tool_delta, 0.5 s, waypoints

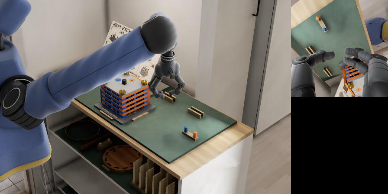R 96 1058 1744, -1 100 1, -98 -1 -19, 24, tips 0 -24 158, 15 22 160, -15 22 160. Camera 1247, 0 52 85, 100 0 0

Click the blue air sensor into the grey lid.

R570422613501501449500t500500500i500500500m500500500
